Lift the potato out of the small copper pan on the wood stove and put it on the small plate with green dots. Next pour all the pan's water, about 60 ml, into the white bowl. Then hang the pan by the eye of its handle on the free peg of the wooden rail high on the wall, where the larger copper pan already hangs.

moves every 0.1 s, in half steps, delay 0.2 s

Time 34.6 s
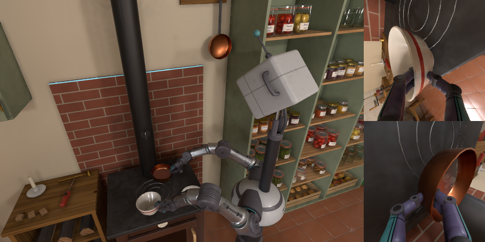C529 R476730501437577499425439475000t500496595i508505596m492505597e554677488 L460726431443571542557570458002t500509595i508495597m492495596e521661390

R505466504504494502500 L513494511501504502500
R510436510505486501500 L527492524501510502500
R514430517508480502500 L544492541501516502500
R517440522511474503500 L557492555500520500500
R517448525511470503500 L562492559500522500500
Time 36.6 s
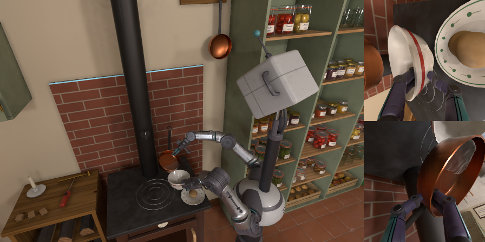C529 R480701512430571492480470407000t500495595i508503595m492506597e563671498 L495724467468571563533571437002t500509595i508496597m492495596e531656406

R492486486519490517500i500483489m500475481
R494486485517490518500
R495486487518490520500i500485490
R497488486516488521500
R498488485516490521500
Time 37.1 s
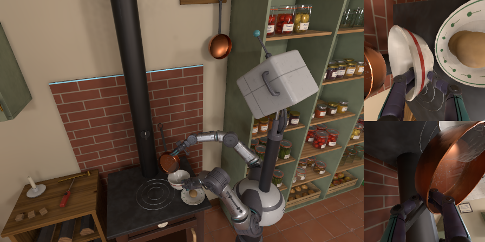C529 R477698508420560498493487401000t500494596i508501595m492506597e566667497 L495724467468571563533571437002t500509595i508496597m492495596e531656406

R500486484516492521500
R501486486519494521500i500486491m500474480
R501488486520496523500
R502490483521500525500
R503490482519504526500
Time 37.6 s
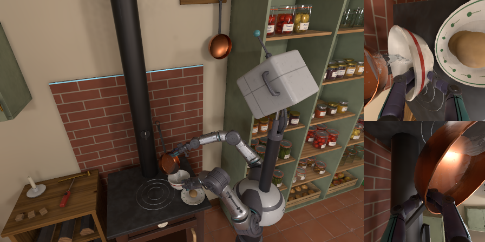C529 R476695504410544501502505400000t500494596i508501594m492507597e569664498 L495724467468571563533571437002t500509595i508496597m492495596e531656406

R505492485519510526500t500522486i500488493m500474479
R505494488519516526500e492486454
R505494488518518524500
R504494491517520525500
R506494490516518528500i500490494
